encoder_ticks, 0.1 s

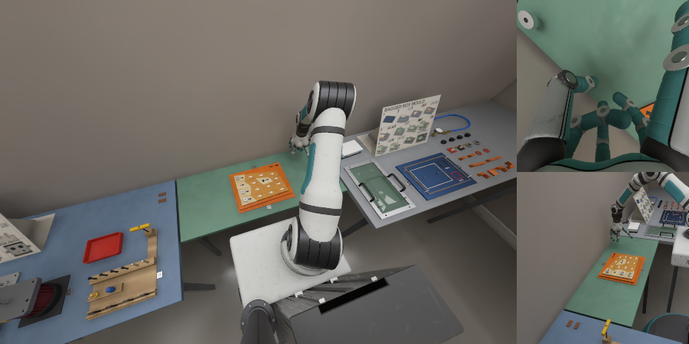R joints 26 50 90 -5 36 -109, 601 -273 65, 4 -8 -100, 5 100 -7, 33, tips 0 -25 146, 112 -37 129, 14 20 147, -14 20 146, 20 7 93. Torso joints 753. Base. Camera 11 164 867, 53 -17 -83, -30 -95 0
2340,2612,3071,1994,2462,809,33,0,-25,146,112,-37,129,14,20,147,-14,20,146,20,7,93,753,0,0,2048

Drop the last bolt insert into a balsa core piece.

2389,2660,2977,1989,2493,604,33,0,-25,147,111,-36,129,14,20,147,-15,20,146,20,7,93,753,0,0,2048
